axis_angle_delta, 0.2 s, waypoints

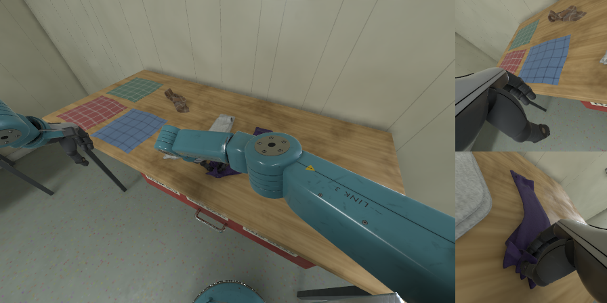R 529 13 816, 1 -4 -100, 20 -98 4, 8, tips 17 40 120, 21 61 123, 4 65 123. L 515 380 953, 0 0 -100, -95 -30 1, 50, tips 15 -14 124, 21 -79 125, 4 -79 125. Base. Head -5 48. Camera 165 -7 1314, 67 -6 -74, -9 -100 0

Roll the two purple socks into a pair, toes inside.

right position: 0.0 0.0 0.0; rotation: 0.74 0.31 0.59 0.6; gripper: 3.8; thumb: -0.2 -2.1 0.5; index: 0.0 1.2 0.3; middle: 0.0 0.8 0.2
left position: 0.0 0.0 0.0; rotation: 0.55 -0.18 0.81 0.4; gripper: 4.9; thumb: 0.0 0.0 0.0; index: 0.0 0.0 0.0; middle: 0.0 0.0 0.0
base: 0.0 0.1 0.0
head: 0.2 0.0
